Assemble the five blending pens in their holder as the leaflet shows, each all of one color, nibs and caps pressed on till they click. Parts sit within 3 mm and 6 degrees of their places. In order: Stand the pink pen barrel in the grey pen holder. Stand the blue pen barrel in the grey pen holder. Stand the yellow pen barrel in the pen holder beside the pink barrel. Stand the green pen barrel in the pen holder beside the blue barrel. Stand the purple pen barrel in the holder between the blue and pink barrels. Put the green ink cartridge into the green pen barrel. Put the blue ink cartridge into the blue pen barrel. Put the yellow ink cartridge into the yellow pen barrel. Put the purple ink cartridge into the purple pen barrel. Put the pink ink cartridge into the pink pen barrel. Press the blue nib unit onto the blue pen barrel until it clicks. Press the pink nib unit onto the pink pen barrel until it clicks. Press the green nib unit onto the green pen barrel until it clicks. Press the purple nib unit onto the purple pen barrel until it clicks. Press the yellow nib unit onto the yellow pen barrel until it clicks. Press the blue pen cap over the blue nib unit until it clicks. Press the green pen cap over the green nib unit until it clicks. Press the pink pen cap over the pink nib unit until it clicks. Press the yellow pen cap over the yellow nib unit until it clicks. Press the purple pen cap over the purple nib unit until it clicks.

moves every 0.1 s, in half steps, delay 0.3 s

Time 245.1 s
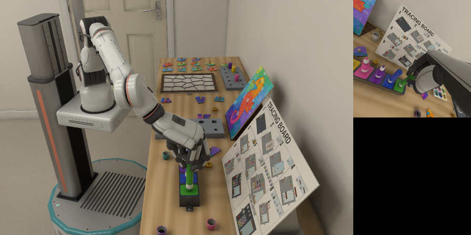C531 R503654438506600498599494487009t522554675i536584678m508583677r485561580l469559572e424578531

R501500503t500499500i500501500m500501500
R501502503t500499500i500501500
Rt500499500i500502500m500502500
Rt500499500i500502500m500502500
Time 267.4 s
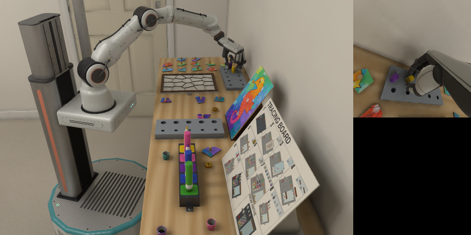C531 R577678686504600500596496474029t521541677i533591678m509592678r486557594l469555584e459591632

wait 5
R498496496
hold
hold
hold
Rt500503500i500498500m500497500
Rt500505500i500495500m500495500
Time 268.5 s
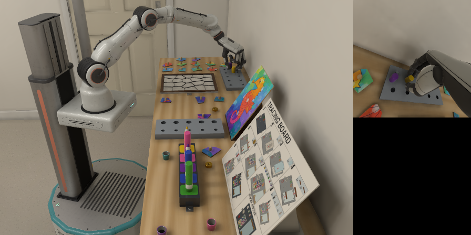C531 R577678686504600500596496474029t521541677i533591678m509592678r486557594l469555584e459591631

Rt500505500m500495500
Rt500505500i500495500m500495500
Rt500504500i500495500m500495500
Rt500505500i500495500m500495500
Rt500500499i500501500m500498500
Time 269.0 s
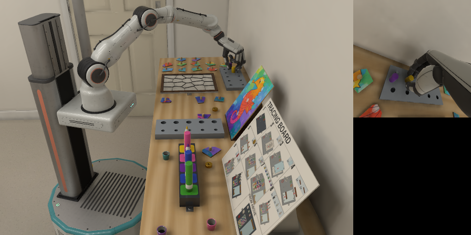C531 R577678686504600500596496474020t521546677i533587678m509587678r486557594l469555584e459591631

R497498498t501506498i499498499m500498499r500500499
Rt501512496i499495498m500495497r500500496l501501497
Rt501514496i499493498l501501496
R498494499t501511497i499494498r500500496
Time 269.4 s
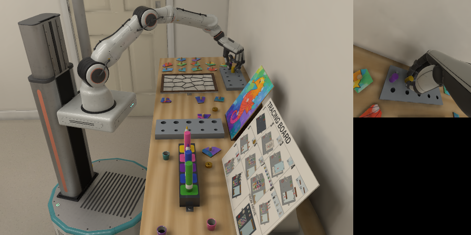C531 R577678686504600500596496474015t521547677i534584679m509584679r486557594l469555584e459591631

R498482499r500500496l501501496
R497464498r500500496
R495436492r500501496l501501497
R492416486t501511497r500501496l500501497
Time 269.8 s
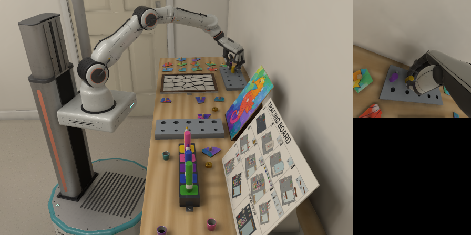C531 R577678686504600500596496474013t521549676i534584678m509583678r486557590l470556581e459591631

R487400471500498500500t501512497m499495498r500501496l500501497
R482400458t501513496i499494498r499501496l500501497
R477410439500498500500t501514496i499493498m499494497r499501497l500501497
R469422424500498500500r499501497
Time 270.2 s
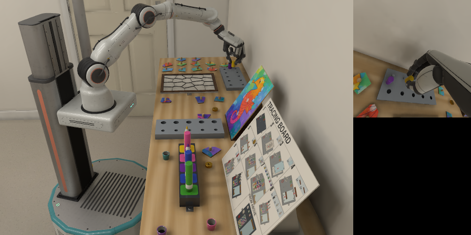C531 R577666685504600500596496474013t521549676i533584678m509583678r486558585l470558576e456586629

R464438414499496502500r500502498
R462450406499496502500l500500499
R461466400499496502500r500502499
R460476397499496502500
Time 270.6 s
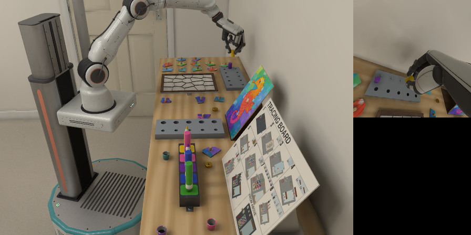C531 R572647672505600500597495476013t521549676i534584678m508583677r486559581l469559573e448573620

R459484396499496502500
R460490395500496500500
R458496394500496500500
R458498394499496502500
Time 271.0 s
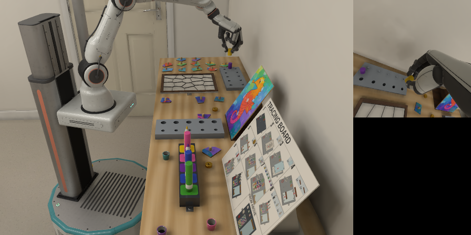C531 R564639652504600500598496479013t521549676i534584678m508583677r486561579l469559572e436562607

R460496395499496502500
R460496395499496502500
R459498396497496501500
R458498394497496501500
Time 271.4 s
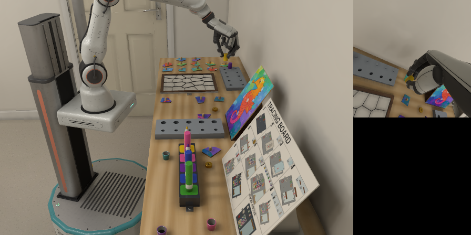C531 R556638632505600501598495482013t521549676i534584678m508583677r486561579l469559572e423555597

R460498395499494502500
R460498395499494502500
R460498395499496502500
R458498394499496502500
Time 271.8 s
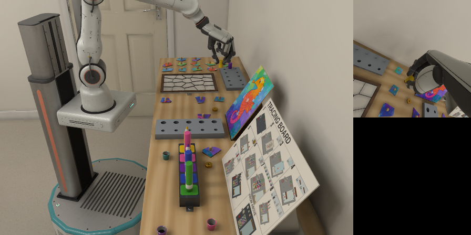C531 R548638610505600501599495486013t521549676i534584678m508583677r486561579l469559572e410552591

R458498394497496501500
R458498394497496501500
R460500395499494502500
R460500395499494502500
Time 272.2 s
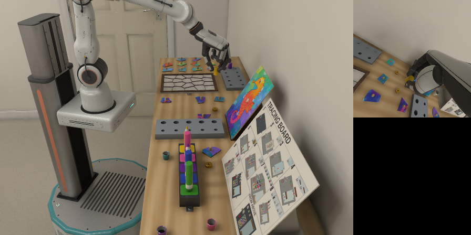C531 R538638584504600501599496490013t521549676i534584678m508583677r486561579l469559572e401551588

R461500396497496501500
R460500395497496501500
R458500394499496502500
R460500395499496502500
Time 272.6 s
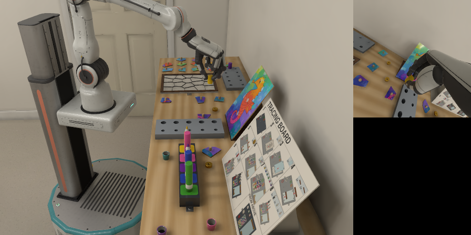C531 R529638562504600502600496494013t521549676i534584678m508583677r486561579l469559572e398551589

R459500396497496501500
R459502396496496502500i498492497
R460504395
R460504397499498502500
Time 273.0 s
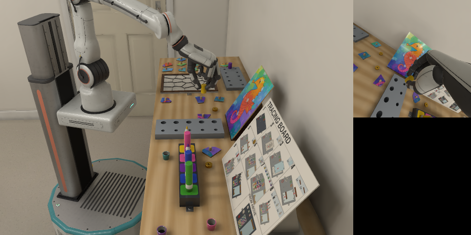C531 R521638539505600502600495497013t521549676i534584678m508583677r486561579l469559572e400551588

R460506397499498502500
R460510397
R464516407
R469518422
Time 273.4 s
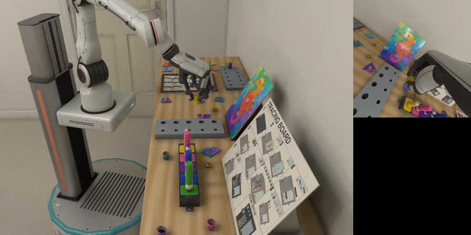C531 R512638517505600501600495500013t521549676i533584678m508583677r486561579l469559572e405552582

R479518451
R489518476
R495512492
R498506499
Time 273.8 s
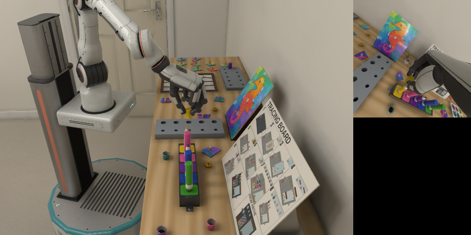C531 R504641496505600502600495500013t521549676i533584678m508583677r486561579l469559572e410554572

hold
R499498502
hold
hold
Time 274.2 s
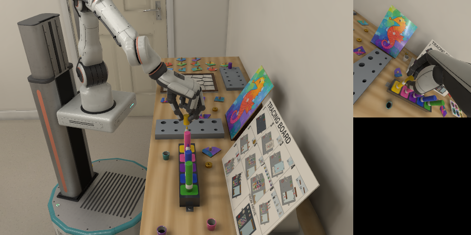C531 R503644493504600501600496500013t521549676i533584678m508583677r486561579l469559572e411554569

hold
hold
R501500503
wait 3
R498510499506500499500t502525492i498487496m500490496r500500501l501500501
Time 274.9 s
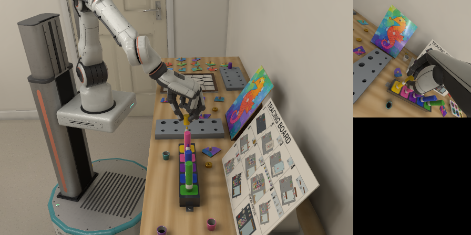C531 R503644493504600501600496500013t521549676i533584678m508583677r486561579l469559572e411554569

R499520497509500496500t504539483i497480492m499483492l501500502
R501528498509500496500t505542481i496478491m499481491l501500501
R500528500t505542481i496477490m499480490r499500499
R499528502500500500500l500500499
R497526501r500501499
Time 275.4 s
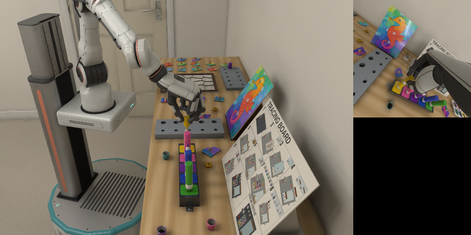C531 R503647493505600504600495500011t521551676i534583678m508583677r486561580l469559573e412555567

R497522501r500501499
R497520501
R496522502
R496528502
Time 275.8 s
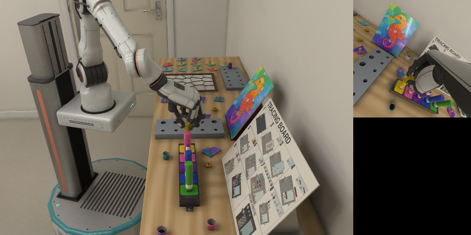C531 R503653493506600506600494500009t520552676i536582677m508583677r485561580l469559572e414556565

R496534502t506541481i494480492m500479490
R496538502
R496540502
hold
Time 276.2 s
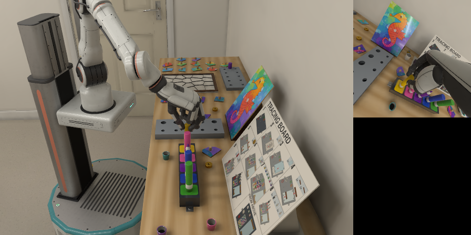C531 R503654493506600505600494500009t520552675i536582677m508583677r486561579l468559572e414556565

hold
R500520504t503521492i497489496m499489495
R500504504t499500500i500499500m500499500
R502502504t500499500i500501500m500501500
